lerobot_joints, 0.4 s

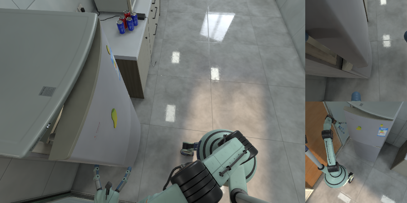R joints -38 39 70 131 -92 84, 522 190 1107, 20 -75 -63, -76 29 -58, 142, tips 0 -82 147, 71 41 147, -71 41 147. Torso joints 289. Camera 317 145 1810, 10 -44 -89, -99 -14 -4
{"j1.pos": -38.4, "j2.pos": 38.8, "j3.pos": 70.2, "j4.pos": 130.8, "j5.pos": -91.9, "j6.pos": 83.5, "grip.pos": 100, "thumb_x.pos": 0.0, "thumb_y.pos": -81.5, "thumb_z.pos": 147.1, "index_x.pos": 70.8, "index_y.pos": 40.8, "index_z.pos": 146.7, "middle_x.pos": -70.8, "middle_y.pos": 40.8, "middle_z.pos": 146.7, "t1.pos": 288.6}

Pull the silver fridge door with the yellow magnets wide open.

{"j1.pos": -39.6, "j2.pos": 26.8, "j3.pos": 87.6, "j4.pos": 140.0, "j5.pos": -92.7, "j6.pos": 81.9, "grip.pos": 100, "thumb_x.pos": 0.0, "thumb_y.pos": -77.2, "thumb_z.pos": 148.4, "index_x.pos": 70.7, "index_y.pos": 40.7, "index_z.pos": 146.8, "middle_x.pos": -70.7, "middle_y.pos": 40.7, "middle_z.pos": 146.8, "t1.pos": 288.4}
